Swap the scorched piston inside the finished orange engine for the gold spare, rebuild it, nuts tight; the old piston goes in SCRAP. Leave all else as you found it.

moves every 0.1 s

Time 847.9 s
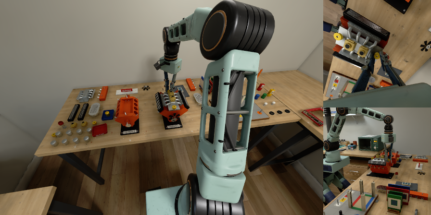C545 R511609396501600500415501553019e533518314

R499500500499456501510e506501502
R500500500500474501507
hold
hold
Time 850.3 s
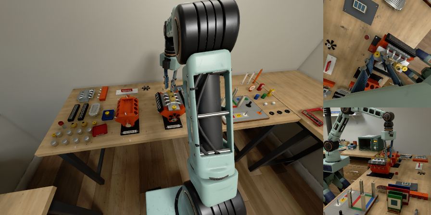C545 R511604396500600500574500433027e517517310

R500500500500556500500
R500500500500556499500
R500500500500556499500
R500500500500556499500
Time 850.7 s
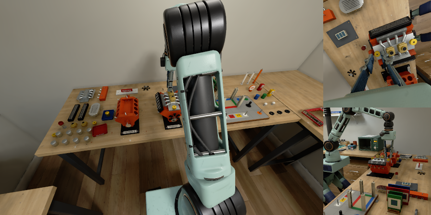C545 R511604396500600500499500400027e513517310

R500500500500556500500
R500500500500557500500
R500502500500554499500
R500510500500543499500
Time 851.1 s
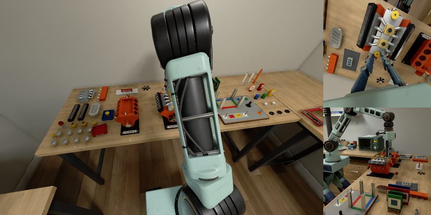C545 R511605396500600500427500432027e509518310

R500517500500529500485
R501513500500515500500
hold
hold
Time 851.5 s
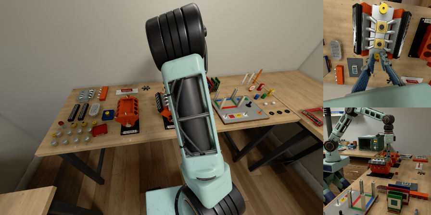C545 R511609396500600500415500448020e506520311

hold
hold
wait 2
R500500501500482500500
R500500501500463500500
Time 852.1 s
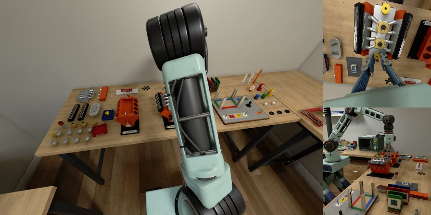C545 R511609396500600500421500439019e507519311

R500500501500451501500
R500500501500445501500
R500500500500442501500
R500500500500442501500
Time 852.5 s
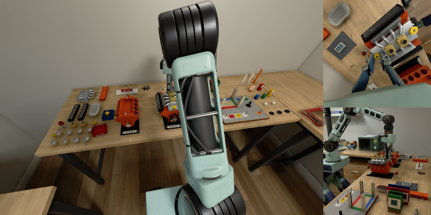C545 R511609396501600500489500401019e512518311

R500500500500442501500
R500500501500442501500
R500500501500442501500
R500500500500441501500
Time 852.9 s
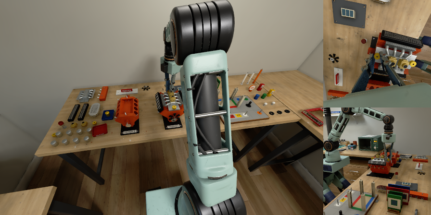C545 R511609396501600500570500428019e517517311

R500500500499442501500
R500500500499442501500
R500500500500442501500
R500500500500443501500
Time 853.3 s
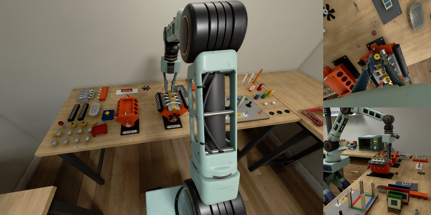C545 R511609396500600500600500507019e521517312

R500500500500442501500
R500500500500442501500
R500500500500442501500
R500500500500443501500
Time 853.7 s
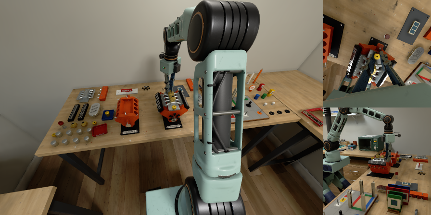C545 R511609396500600500557499582019e526517312

R500500500499443501500
R500500500499442501500
R500500500500442501500
R500500500500442501500
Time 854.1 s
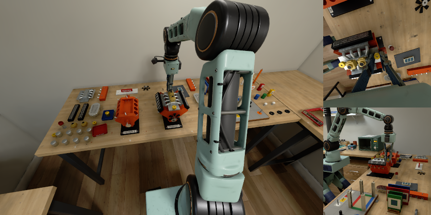C545 R511609396500600500474500597019e531517313

R500500500500442501500
R500500500500444501500
R500500500500449501500
R500500500500457501510
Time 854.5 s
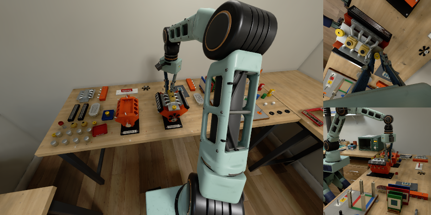C545 R511609396500600500411500545019e535518314

R500500500500474501507
R500500500500491500500
hold
R499498500500502500500
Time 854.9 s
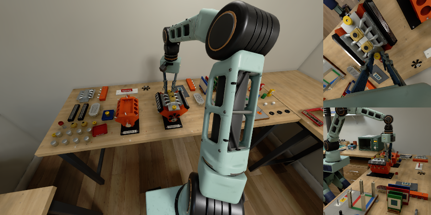C545 R511609396501600500403501523027e536519315

R500490500500510500500
R500483500500521500500
R500487500500537500500
R500496500500550500500
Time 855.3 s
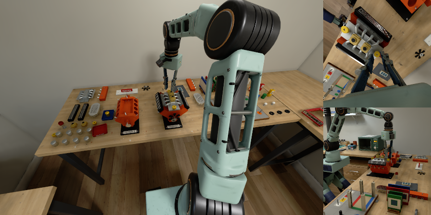C545 R511604396500600500415500553027e534518313

R500500501500556499500
R500500500500556499500
R500500500500556500500
R500500500500556500500
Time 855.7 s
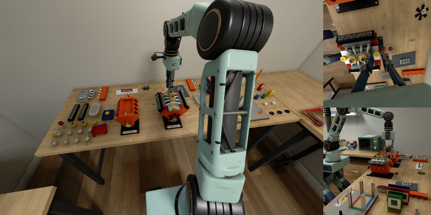C545 R511604396500600500484500599027e530517312

R500500500500556499500
R500500500500556499500
R500500500500556500500
R500500500500556500500
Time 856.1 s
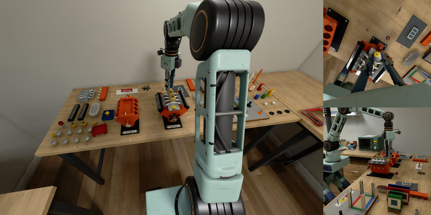C545 R511604396500600500564500577027e526516311

R500500500500557499500
R500500500500557499500
R500501500500556500500
R500501500500555500500
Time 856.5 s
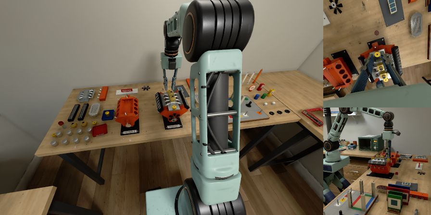C545 R511604396500600500600500502027e522516311

R500500500500556499500
R500500500500556499500
R500500500500556500500
R500500500500557500500
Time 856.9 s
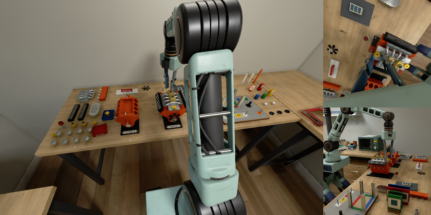C545 R511604396500600500567500426027e518517310

R500500500500556500500
R500500500500556499500
R500500500500556499500
R499500500500556500500
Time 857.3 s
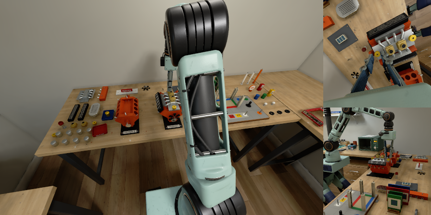C545 R511604396500600500487500401027e513517310

R500500500500556500500
R500502500500555499500
R500510500500543499500
R501517500500529500485
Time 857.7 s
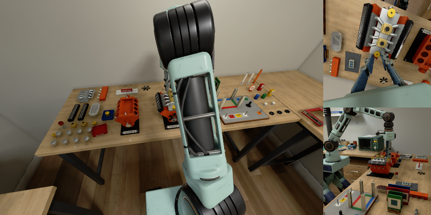C545 R511606396500600500422500437027e509518310

R501513500500514500500
R500504500500504500500
hold
R500500500
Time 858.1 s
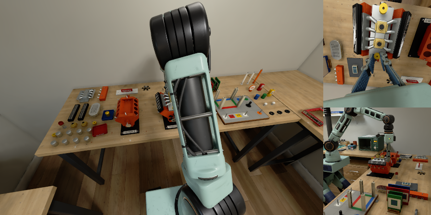C545 R511609396500600500415500448020e508519311

hold
hold
hold
R500500500500482500500
R500500500500462500500
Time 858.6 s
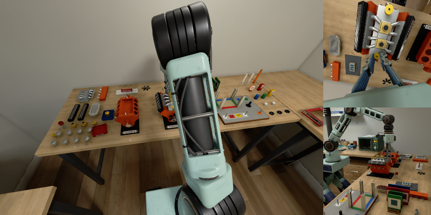C545 R511609396500600500426500432019e509519311

R500500500500451500500
R500500500500446501500
R500500500500442501500
R500500500500442501500
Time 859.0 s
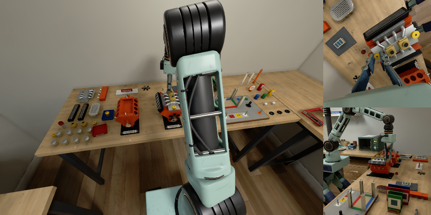C545 R511609396500600500500500400019e513518311

R500500500500442501500
R500500501500443501500
R500500501500443501500
R500500501500442501500
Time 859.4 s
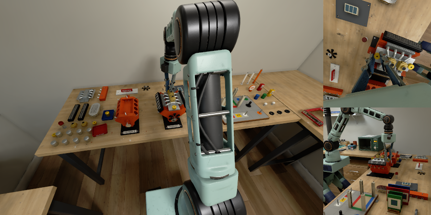C545 R511609396500600500577500436019e518517311

R500500501500441501500
R500500501500441501500
R500500501500442501500
R500500501500443501500
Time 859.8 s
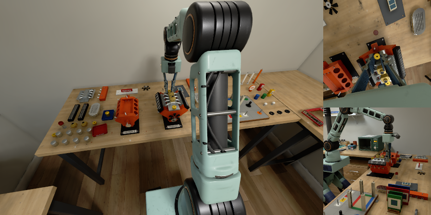C545 R511609396500600500598500519019e523517312

R500500501500442501500
R500500501500443501500
R500500501500443501500
R500500501500442501500
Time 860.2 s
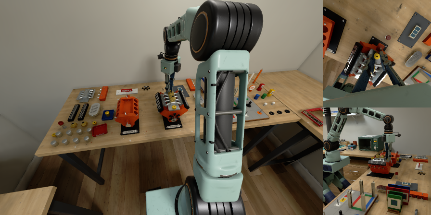C545 R511609396501600500549500587019e527517313

R500500501500442501500
R499500500500442501500
R499500500500443501500
R499500500500442501500
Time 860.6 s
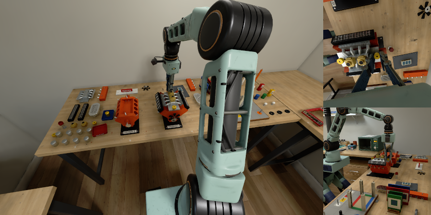C545 R511609396501600500463500593019e531518313

R500500500499442501500
R500500500499443501500
R500500500500448501500
R499500500500457501510
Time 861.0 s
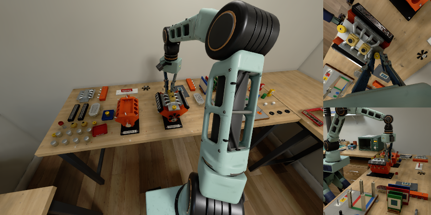C545 R511609396501600500407500538020e536519314

R499500500500475501507
R500500500500491501500
hold
R500499500500502500500
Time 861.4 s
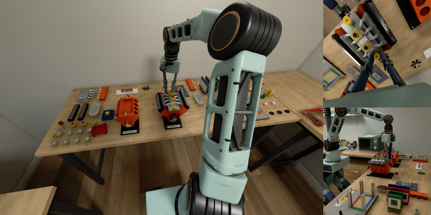C545 R511609396500600500403500523027e538519315

R500490500500511500500
R500483500500522500500
R500487500500537499500
R501495500500550499500
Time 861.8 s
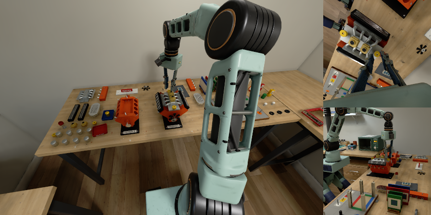C545 R511603396500600500422500562027e535518313

R500500500500554500500
R500500500500555500500
R500500500500556499500
R500500500500557499500
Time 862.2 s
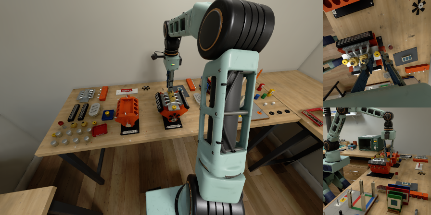C545 R511603396500600500495500600027e531517312

R500500500500556500500
R500500500500556500500
R500500500499555499500
R500500500499556499500
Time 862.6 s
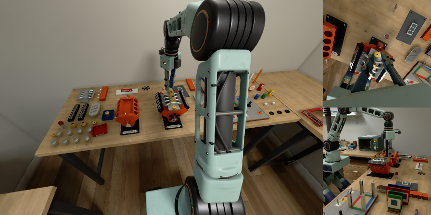C545 R511603396500600500572500570027e527516312

R500501500500556499500
R500500500500556500500
R500500500500557500500
R500500500500557499500
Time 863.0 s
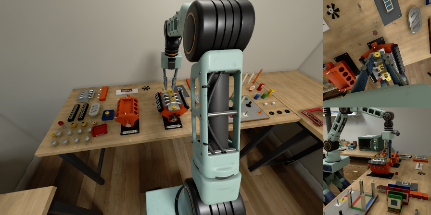C545 R511603396500600500600500491027e523516311

R500500500500556499500
R500500500500556499500
R500501500500557499500
R500500500500557500500
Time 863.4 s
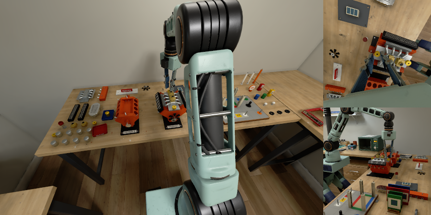C545 R511604396500600500559500419027e518517311

R500500500500557500500
R500500500500556499500
R500500500500556499500
R500500500500557499500
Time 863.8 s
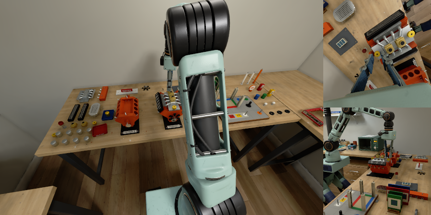C545 R511603396500600500477500403027e514517310

R500500500500556499500
R500502500500553499500
R500510500501541500500
R500517500501529500485
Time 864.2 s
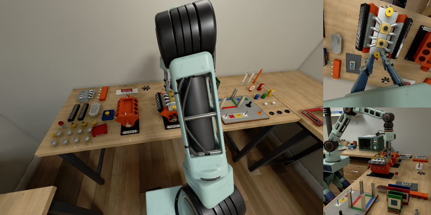C545 R511606396500600500419500441026e510518310

R500513500500515500500
hold
hold
hold
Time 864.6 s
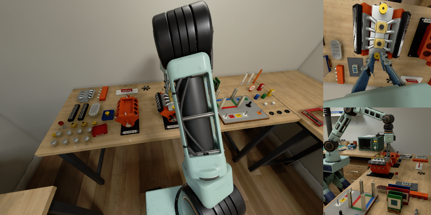C545 R511608396500600500415500448020e509519311

hold
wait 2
R500502500500481500500
R500502500500462500500
R500502500500450500500
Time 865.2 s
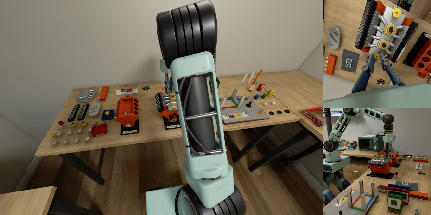C545 R511608396500600500439500421020e510518311

R500502500500444500500
R500502500499441501500
R500502500499441501500
R500502500500441501500
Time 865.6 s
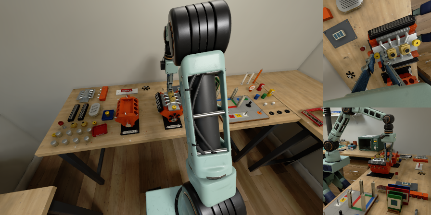C545 R511608396500600500520500402020e515518311

R500502500500440501500
R500502501500441501500
R500502501500440501500
R500502501500441501500
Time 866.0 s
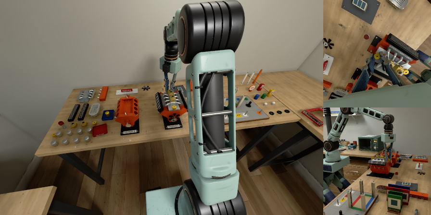C545 R511608396500600500589500454019e520517312

R500502501500441501500
R500502501500441501500
R500502501500440501500
R500502501500441501500
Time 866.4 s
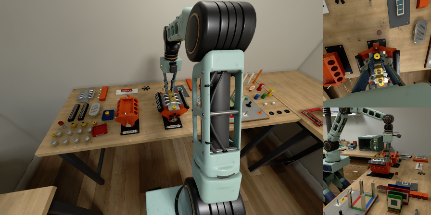C545 R511608396500600500592500539019e524517312

R500502501500441501500
R500501501500441501500
R499501501500441501500
R499501501500442501500
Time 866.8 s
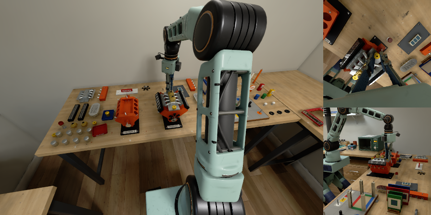C545 R511608396501600500530500596019e528517313

R499501501500441501500
R499501500500440501500
R499501500500440501500
R499501500499440501500
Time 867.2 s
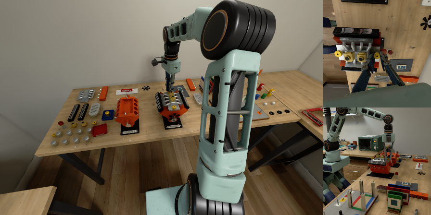C545 R511608396501600500445500584019e533518314

R499501500499442501500
R499501500500446501500
R499501500500455501500
R499501500500473501500
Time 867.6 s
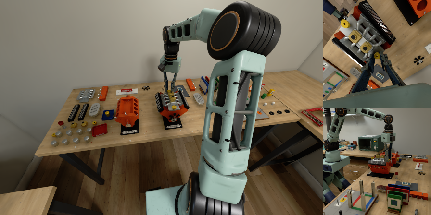C545 R511608396501600500404501527019e537519315

hold
hold
hold
R500500500500500500500
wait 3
R500500500500500500510
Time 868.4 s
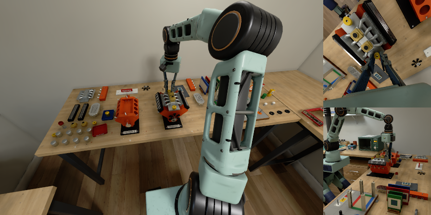C545 R511608396501600500403500525019e538519315

R500500500500500500507
hold
hold
R500497500500503500500
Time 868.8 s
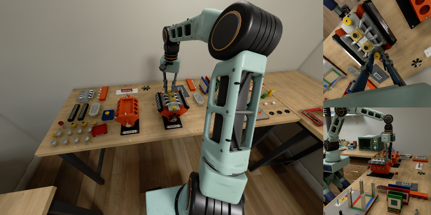C545 R511608396501600500403500525027e538519315

R500488500500511500500
R500484500500525500500
R500490500500541500500
R499497501500552500500
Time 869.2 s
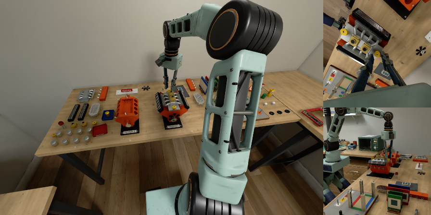C545 R511603396500600500419500559027e536518313

R499500500500555500500
R500500500500556499500
R500500500500557499500
R500500500500556500500
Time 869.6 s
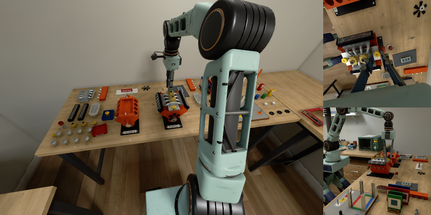C545 R511603396500600500490500600027e531517312

R500500500500556500500
R500500500500557499500
R500500500499557499500
R500500500500556500500
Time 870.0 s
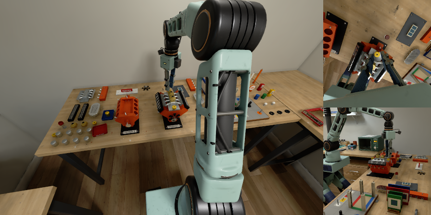C545 R511603396500600500569500572027e527517312

R500501500500556500500
R500500499500556499500
R501500500500557499500
R500500500500556500500
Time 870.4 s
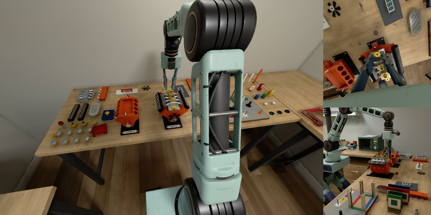C545 R511603396500600500600500495027e523516311

R500500500500556500500
R500501500500556499500
R500500500500556499500
R500500500500557500500
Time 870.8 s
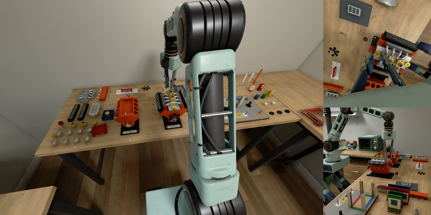C545 R511603396500600500563500422027e519516310

R500500500500557500500
R500500500500557499500
R500500500500556499500
R500500500500556499500
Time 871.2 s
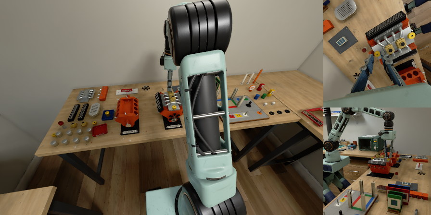C545 R511603396500600500481500402027e514517310

R500500500500556500500
R500504500500551500500
R500513500500539499500
R500517500500525499485
